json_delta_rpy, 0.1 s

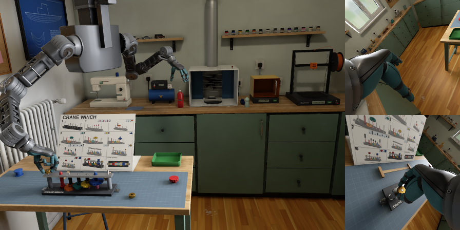R 270 -566 103, -1 -1 -100, 40 91 -1, 18, tips 14 30 124, 25 63 125, 5 64 125, -10 41 61. L 303 438 354, 0 0 -100, -100 0 0, 96, tips 15 12 123, 21 -106 124, 4 -106 125, -13 -107 122. Base. Camera 1409 -1138 660, -57 77 -28, 81 58 -5

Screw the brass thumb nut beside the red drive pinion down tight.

{"right": {"rotation": {"roll": 0.1, "pitch": -0.1, "yaw": -11.9}, "grip": 0.04, "thumb": {"thumb_x": -0.3, "thumb_y": -2.6, "thumb_z": 1.6}, "index": {"index_x": -0.3, "index_y": 2.4, "index_z": 0.7}, "middle": {"middle_x": 0.9, "middle_y": 1.9, "middle_z": 0.6}, "ring": {"ring_x": 0.0, "ring_y": 0.5, "ring_z": -1.0}}}
